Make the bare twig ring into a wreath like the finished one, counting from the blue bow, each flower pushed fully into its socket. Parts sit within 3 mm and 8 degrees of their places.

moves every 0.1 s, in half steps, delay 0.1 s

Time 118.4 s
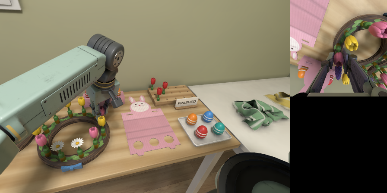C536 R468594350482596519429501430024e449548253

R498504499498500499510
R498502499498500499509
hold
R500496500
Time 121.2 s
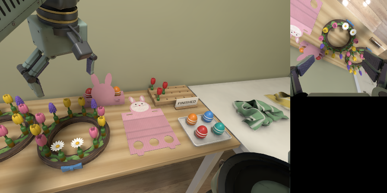C536 R455552330480597517435500424120e457534239

hold
hold
hold
hold
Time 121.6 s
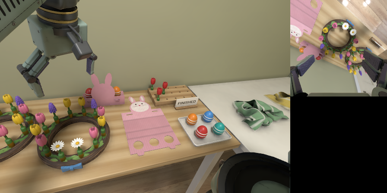C536 R455552330480597517435500424120e457534239

done
